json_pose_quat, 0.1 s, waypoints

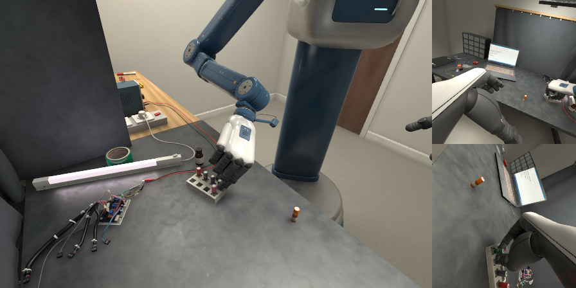R 567 -373 53, 18 -46 -87, 97 25 7, 6, tips 21 45 177, 23 80 179, 9 64 89, -14 61 80, -31 59 72. L 510 118 226, -8 -73 -68, -99 16 -5, 136, tips 21 15 175, 30 -148 177, 6 -149 178, -18 -150 173, -40 -147 146. Camera 1051 -296 515, -82 -16 -56, -20 98 1
{"right": {"position": [0.567, -0.373, 0.053], "rotation": [0.219, 0.599, 0.760, -0.128], "gripper": 0.006, "thumb": [0.021, 0.045, 0.177], "index": [0.023, 0.080, 0.179], "middle": [0.009, 0.064, 0.089], "ring": [-0.014, 0.061, 0.080], "little": [-0.031, 0.059, 0.072]}, "left": {"position": [0.510, 0.118, 0.226], "rotation": [0.291, 0.587, -0.702, 0.278], "gripper": 0.136, "thumb": [0.021, 0.015, 0.175], "index": [0.030, -0.148, 0.177], "middle": [0.006, -0.149, 0.178], "ring": [-0.018, -0.150, 0.173], "little": [-0.040, -0.147, 0.146]}}

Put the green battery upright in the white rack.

{"right": {"position": [0.567, -0.373, 0.068], "gripper": 0.012, "thumb": [0.022, 0.040, 0.177], "index": [0.023, 0.086, 0.179], "middle": [0.009, 0.064, 0.091], "ring": [-0.014, 0.061, 0.082], "little": [-0.030, 0.059, 0.073]}}
